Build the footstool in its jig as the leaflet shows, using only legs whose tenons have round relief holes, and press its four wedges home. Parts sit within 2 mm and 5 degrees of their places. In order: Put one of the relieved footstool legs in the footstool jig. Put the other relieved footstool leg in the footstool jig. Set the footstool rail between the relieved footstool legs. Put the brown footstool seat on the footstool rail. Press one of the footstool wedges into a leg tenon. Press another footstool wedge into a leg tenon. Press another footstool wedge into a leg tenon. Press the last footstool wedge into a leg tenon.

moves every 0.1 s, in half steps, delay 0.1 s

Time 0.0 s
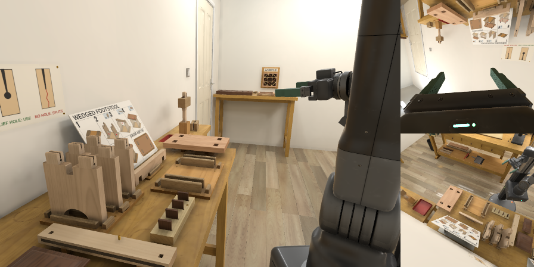C516 R561517428433512573428512432110e550464319

hold
R492502500503498496500
R482504500506492491460
R469504502509486485460
R461506502514482480460
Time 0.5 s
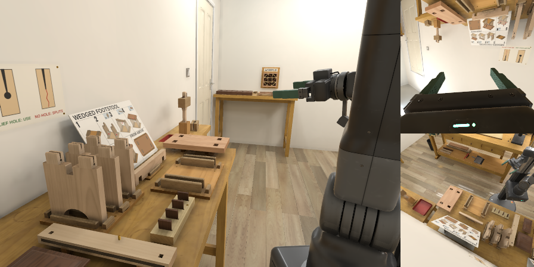C516 R559518428431513571431517429110e551464318

R455510503517478477500
R453510503517478477460
R453510503517478477468
R453510501517478477500
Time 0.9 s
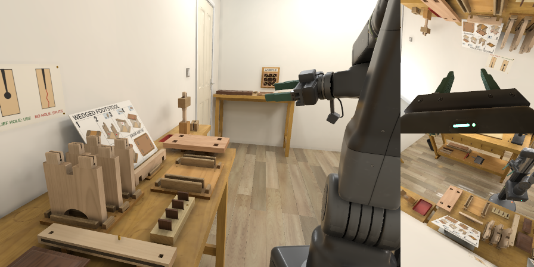C516 R549520429423518561448537423053e559463318

R455510501519476477500
R455510501518476479500
R453510503518478479500
R453512503520478480500
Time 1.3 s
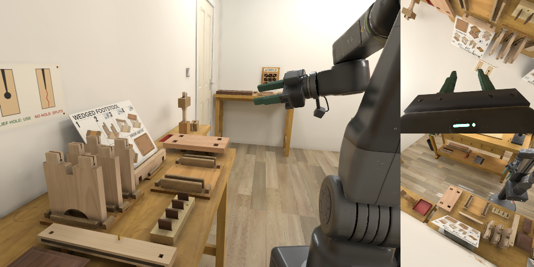C516 R539522429416523550469555422050e566461320

R453512501520478480500
R453510501520478480500
R453510501520476480500
R453512501520476480500
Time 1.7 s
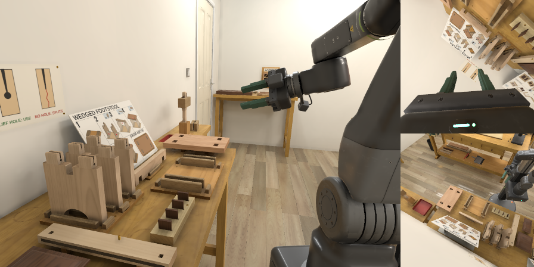C516 R528524430413530539492570429050e572460324

R453512503522478482500
R453512501522478482500
R453510501522478482500
R453512501524476482500
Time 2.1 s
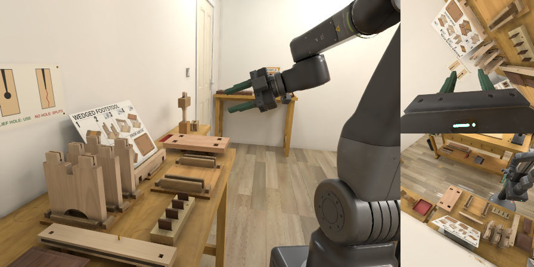C516 R517527430412538528517581444050e577458332

R453512501524476484500
R453512503524478484500
R453512501524478484500
R451512500524476484500
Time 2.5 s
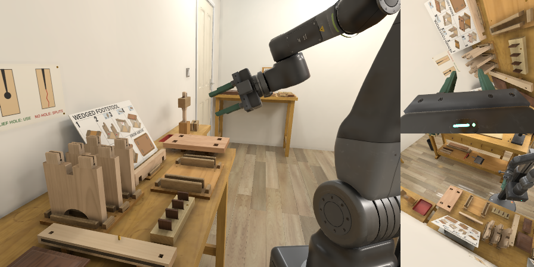C516 R507530431412544521534586462050e578458338

R451512500525476485500
R451512500525478487500
R453512503525478487500
R453512503525478487500
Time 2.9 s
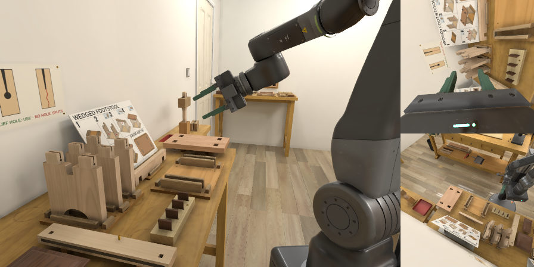C516 R497533431415550514548586486050e576457345

R453512501525478487500
R453512501525476487500
R451512500525476487500
R451514500525478487500
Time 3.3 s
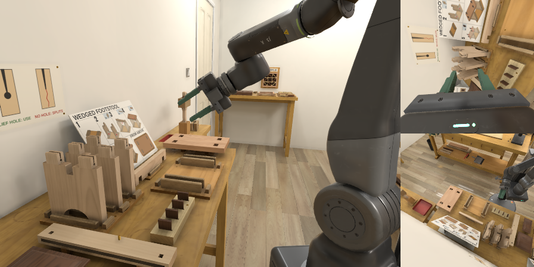C516 R486536432418557510557581512050e573457352

R453512501525478489500
R453512503525476489500
R453514503527476487500
R453514503527478487500
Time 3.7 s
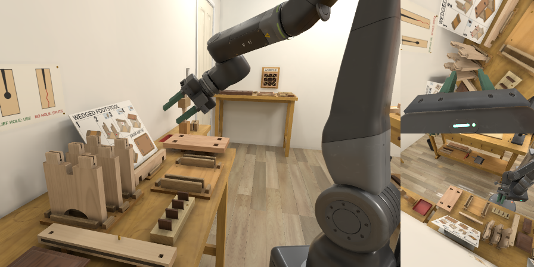C516 R475539433423563507560570537050e567457359

R453514501525478489500
R453514501525478489500
R455514501527476489500
R455514501527476489500
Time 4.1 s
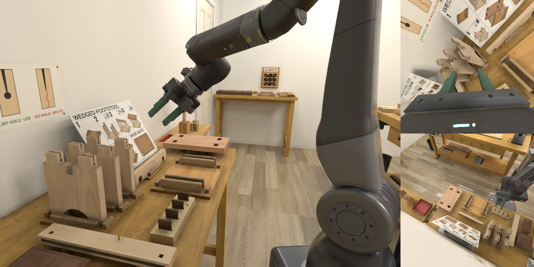C516 R465542434428569507558555560050e560458364

R455514503527478489500
R456516504525478489500
R458516504525478489500
R458518504527478489500
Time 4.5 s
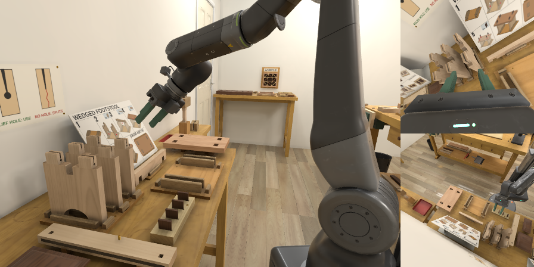C516 R455546435433574508549537579050e552460368

R459518502527476487500
R461520502525476487500
R465522503525478489500
R469522504525480489500
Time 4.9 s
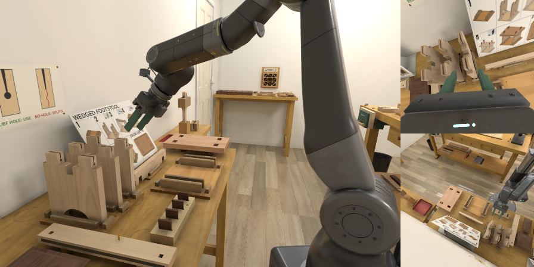C516 R445550436438578511536515592050e543463371

R475520503520484490500
R484516501514488493500
R494508501509492498500
hold
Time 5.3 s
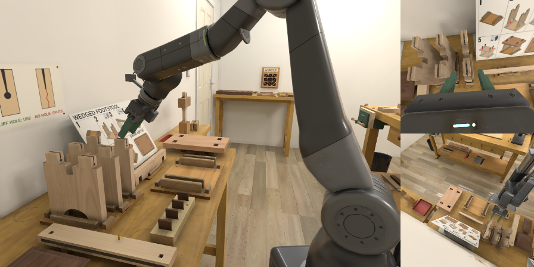C516 R440555437442580515526501597050e537466373

hold
R500498498500500500500
R500498498
R498500498
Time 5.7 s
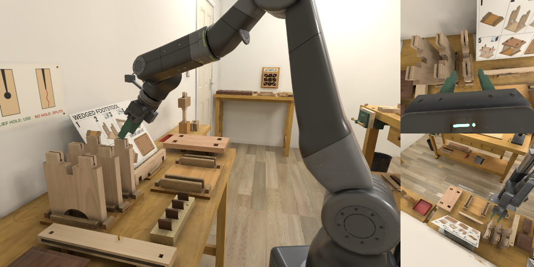C516 R440555437442580515525500597050e536466373

R490512500
R477528504
R464544505
R460552506
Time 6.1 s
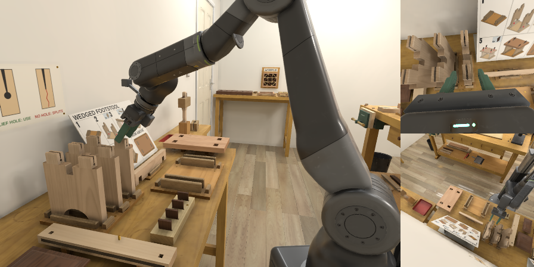C516 R436559438442580515525500597050e533468374

R464550509
R472542507
R479530504
R487520502
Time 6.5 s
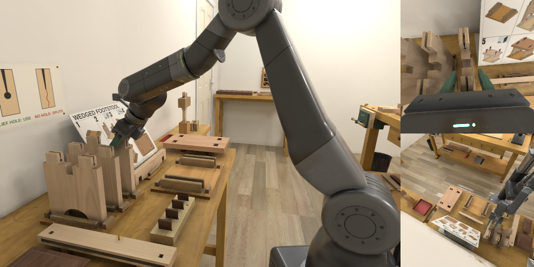C516 R428570440442580515525500597050e523473379

R494508499
hold
hold
R502498498500500500460
R502498498500500500460
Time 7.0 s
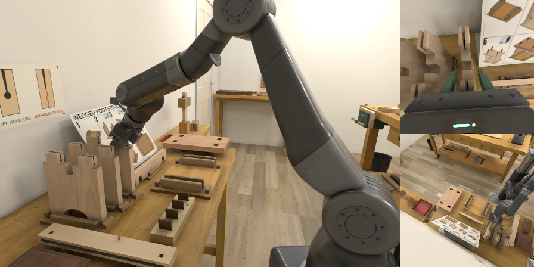C516 R427572440442580515525500597050e521475380

R502498498500500500460
hold
R502496498500500500460
R502496498500500500473
hold
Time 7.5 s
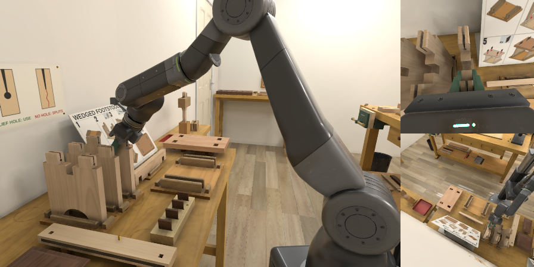C516 R427572440442580515525500597021e521475380

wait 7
R505494497
hold
hold
R503494496
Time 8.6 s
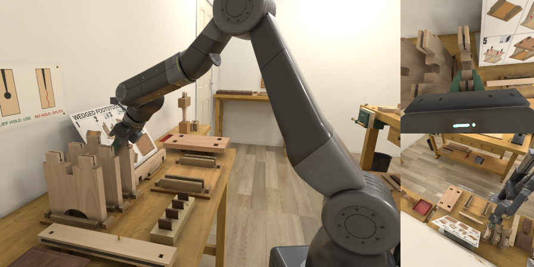C516 R427572440443581515525500597022e521475380

hold
hold
R502474498
R504450499
R516430503500498502500
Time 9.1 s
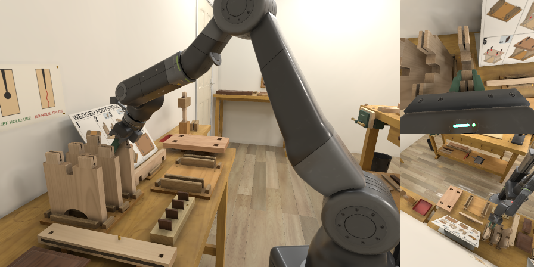C516 R427571440443581515525500597022e522475379

R529422508499496504500
R543428519499494504500
R557442530
R570460547500498500500
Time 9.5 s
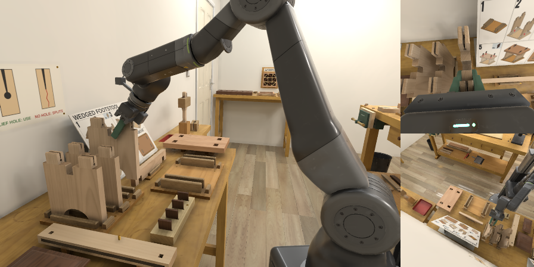C516 R432556442442580512522501598022e530470378

R576470558
R579480565502500500500
R579486567
R579490567
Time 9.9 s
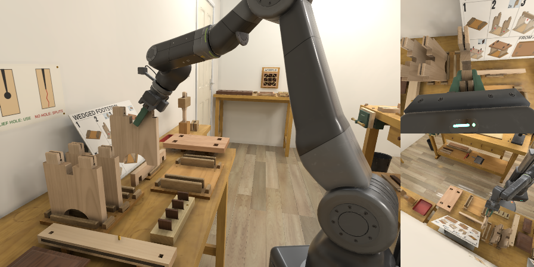C516 R448549454442580512521501598022e538467381

R578492569500502500500
R578494571502504500500
R578494569
R579494567
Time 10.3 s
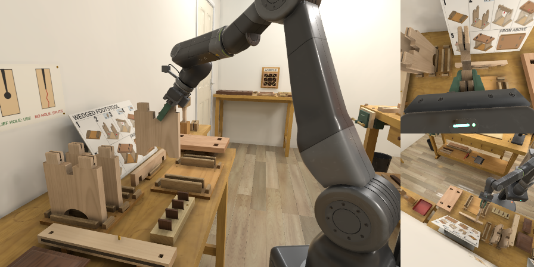C516 R465548470442580513522500597022e543468387

R578496569500502500500
R578500569500504500500
R579502567
R577508564502502502500
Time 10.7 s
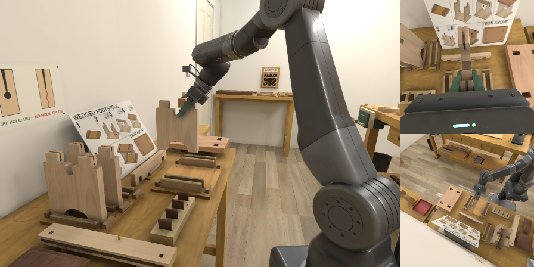C516 R484549487442581514524501597022e549470397

R573518563502502502500
R563530553502502500500
R548540538
R528540522
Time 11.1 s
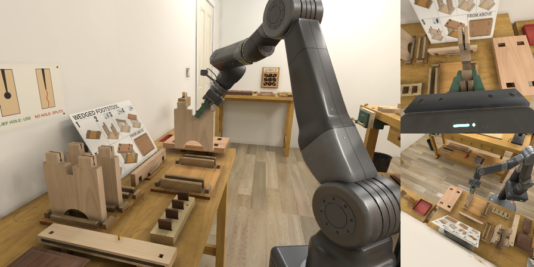C516 R499554501442580515525500597022e552475406

R514534511
R508518502
R502502498500500500500
hold
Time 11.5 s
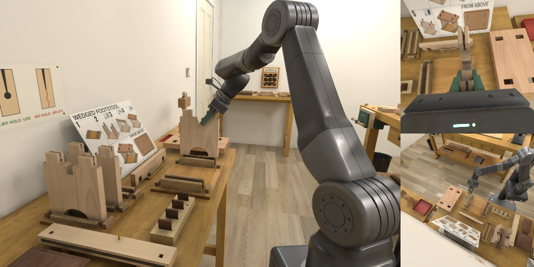C516 R502561503442580515525500597022e552477409

hold
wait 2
R500498498
R498498498
hold
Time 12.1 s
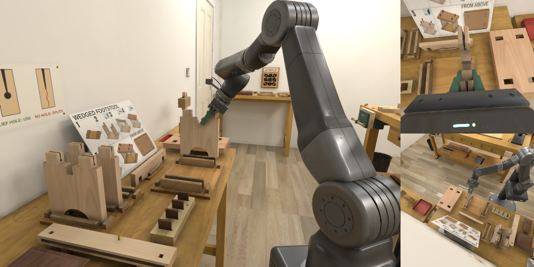C516 R502561503443581515525500597022e552477409

hold
hold
R500504498
R498514498502500502500
R498520498
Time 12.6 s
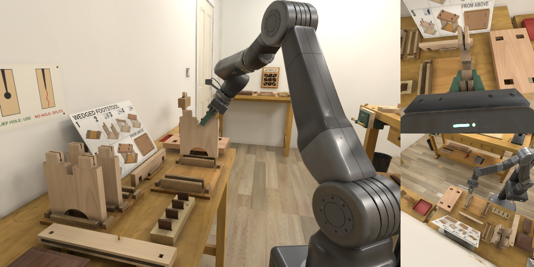C516 R502562503443581515525500597022e552477410

R500524498500500502500
R500528498
R501530496
R501524496
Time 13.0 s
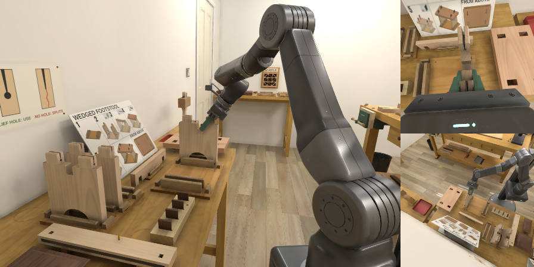C516 R501568503442580515525500597022e551479412

R501518496
R500508498
hold
hold
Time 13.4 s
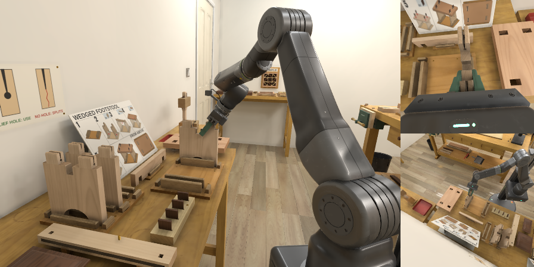C516 R501572503442580515525500597022e551480413

R500496498
hold
hold
hold
R500498498500500500528
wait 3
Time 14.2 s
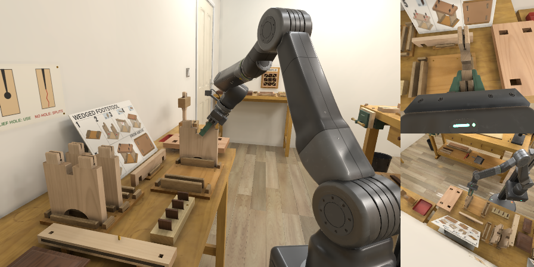C516 R501572503442580515525500597022e551480413

hold
hold
R500490498
R498470500502500500500
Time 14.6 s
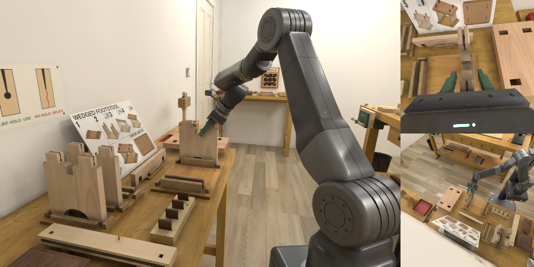C516 R501572503442580515525500597050e551480413

R492448500506500501500
R479430494506500501500
R467426481506498501500
R456436463504498499500
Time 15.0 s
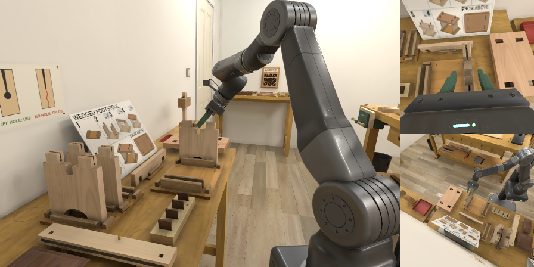C516 R497558502441579518525496597050e551475407

R450450445
R445464426
R445478416500500498500
R447486410498498498500
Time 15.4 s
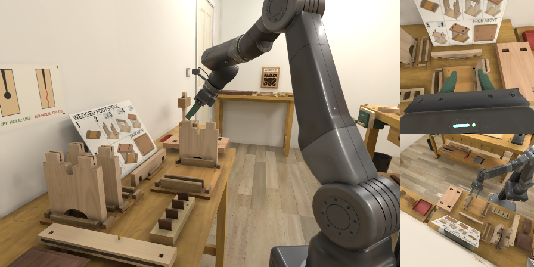C516 R487550489442579518524495597050e549471398

R447490410
R447492410498500500500
R447494410498500500500
R447496408
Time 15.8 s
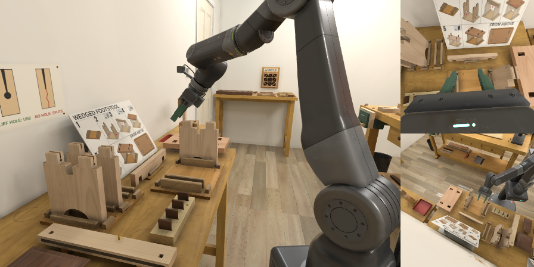C516 R473548467443580517524496597050e548465382

R447498408498500502500
R447498408496500501500
R449498408
R449498408498498500500
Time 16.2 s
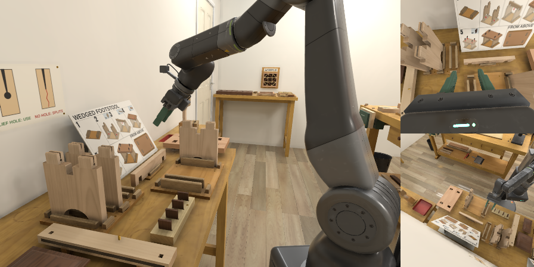C516 R463548450443581516524498597050e548463374

R449498408
R449500408498500502500
R449498406496500501500
R449500408
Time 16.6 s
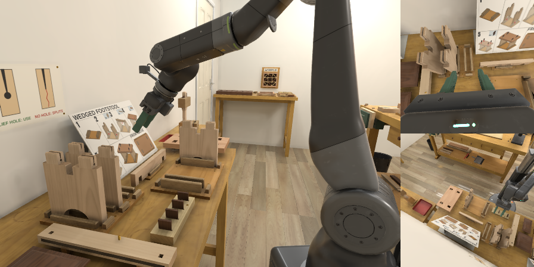C516 R451548430443581514524500597050e548461367

R449502408
R449504408498498502500
R448506412
R449514418500500500500
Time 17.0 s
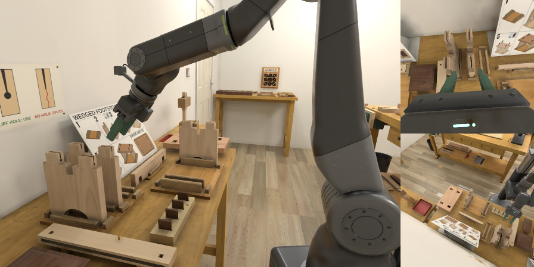C516 R439549410442581513523501597050e546461361

R454518434
R465520458502502500500
R477518481
hold
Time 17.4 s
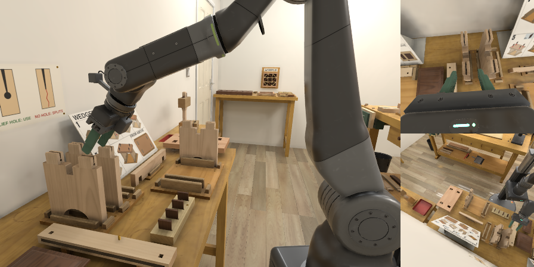C516 R430553398443581515525500597050e540463358

R500500500
R502498498
hold
R498506500
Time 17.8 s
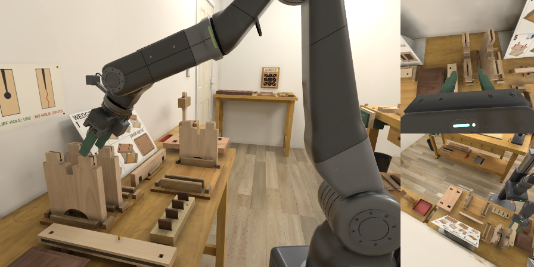C516 R429554398443581514525500597050e538463358

R489518504500502500500
R476534507
R465550509500500502500
R461556511
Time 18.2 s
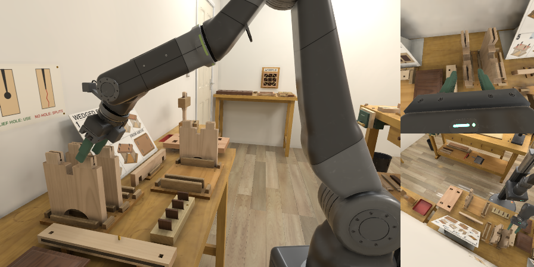C516 R425560399443581515525500597050e534465358

R465550509
R474540507
R481528504
R487518504
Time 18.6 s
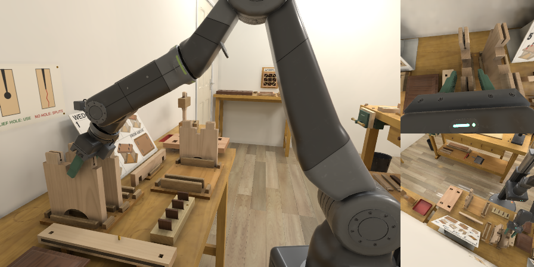C516 R418571401443581515525500597050e522470361

hold
hold
R504498499500500500460
R502498498500500500460
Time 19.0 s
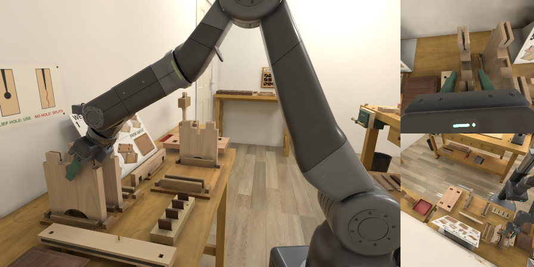C516 R417572401442580515525500597050e520472362

R502498498500500500460
hold
R502498498500500500471
hold
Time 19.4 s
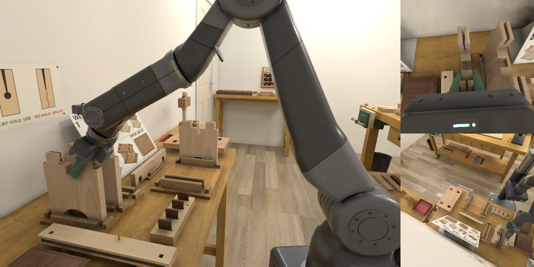C516 R417572401442580515525500597022e520472362

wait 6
R502498500
hold
hold
R502498498
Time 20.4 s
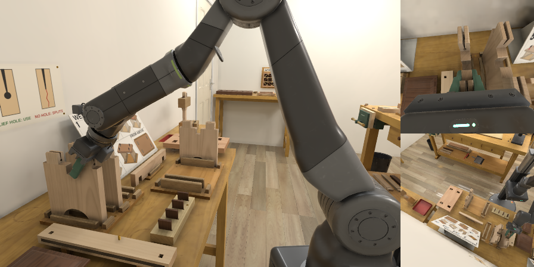C516 R417572401442580515525500597022e520472362

hold
R502496498
R504480499
R504458499
R513436498502498502500
R527424497501494504500
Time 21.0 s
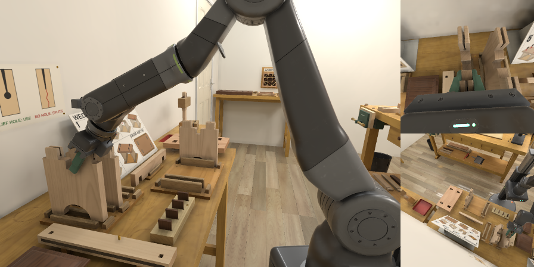C516 R417567401443581514525500597022e522471361

R551428498501490504500
R574438496500486502500
R591452496500484500500
R598466497500486500500
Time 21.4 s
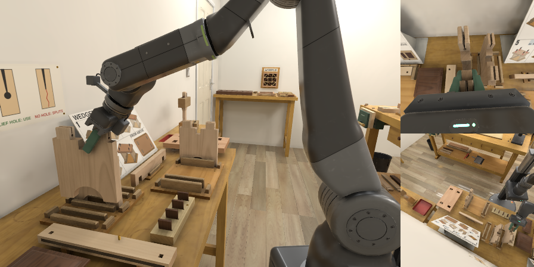C516 R430553401441580509516501599022e536464360

R602478498498486498500
R606484499498486498500
R605488505498490500500
R603490514498492500500
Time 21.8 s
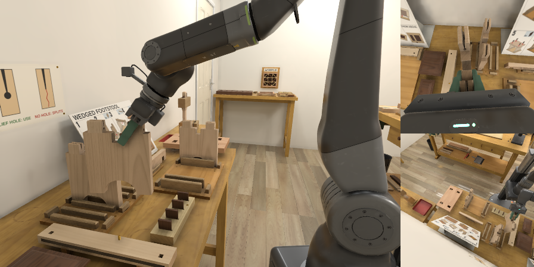C516 R452549401441581502506502600022e555459357

R593494533
R582496551502502500500
R570500571502508500500
R558500587502510500500
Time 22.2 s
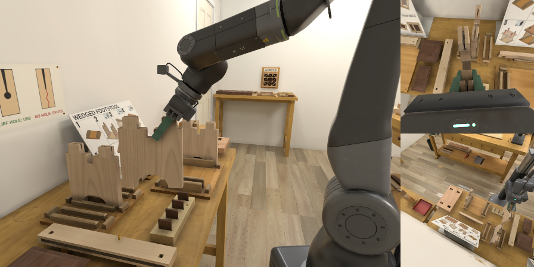C516 R471548409441581501505502600022e568457354

R546502599504512501500
R539506602504514501500
R537512601502516502500
R537518599502516502500
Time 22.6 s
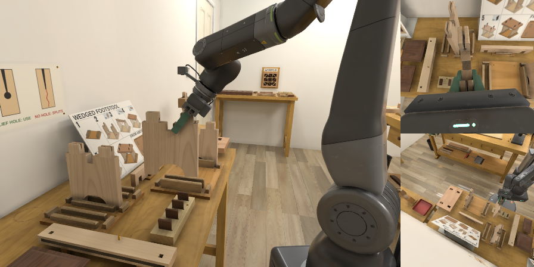C516 R481549430441581508514500599022e565457358

R532530586502514500500
R525542568500512500500
R516544542500510500500
R510538522500506500500
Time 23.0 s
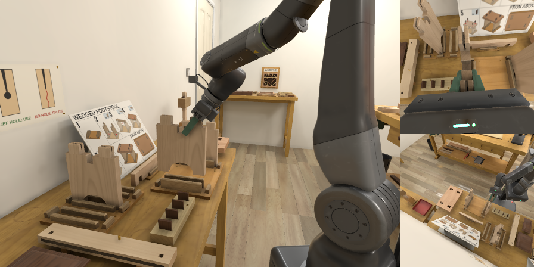C516 R488558449442580514524500597022e558460371

R505522505500504500500
R502508500
R500498498500500500500
hold
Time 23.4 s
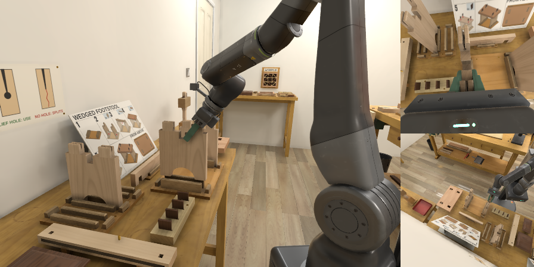C516 R488562450443581515526500597022e557460373

hold
R500502498
R498510498
R498518498502500502500
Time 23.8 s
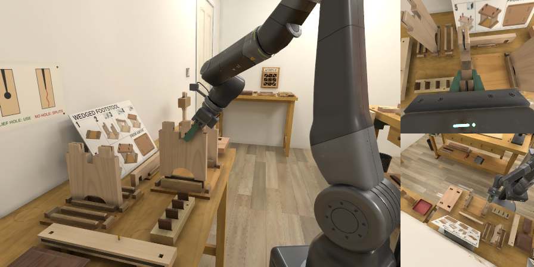C516 R488563450443581515525500597022e556461373

R498524498
R500528498
R500528498
R502524498500500500500
